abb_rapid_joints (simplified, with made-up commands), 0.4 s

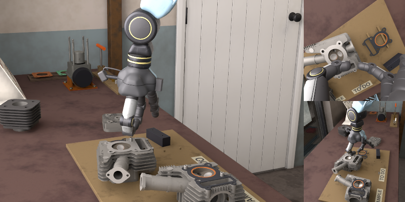R joints -16 40 -12 108 12 29 97, 718 61 112, 9 -3 -100, -19 -98 1, 17, tips 0 -21 158, 30 124 157, 0 19 160, -30 124 157. Torso joints 550. Camera 621 1205 540, 4 -96 -29, -100 -4 1
MoveAbsJ [-15.7,39.8,-12.3,107.7,12.1,28.6,97.3], v10, fine, tool0;
g_MoveTo 16.7;
Set_thumb [0.0,-20.9,157.7];
Set_index [30.3,124.5,156.8];
Set_middle [0.0,19.1,160.3];
Set_ring [-30.3,124.2,156.9];
Set_torso [549.5];

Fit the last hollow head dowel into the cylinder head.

MoveAbsJ [-14.8,40.5,-11.7,106.8,12.4,30.2,96.6], v20, fine, tool0;
g_MoveTo 16.5;
Set_thumb [0.0,-21.2,158.0];
Set_index [30.3,124.7,156.6];
Set_middle [0.0,19.6,159.6];
Set_ring [-30.3,124.0,157.1];
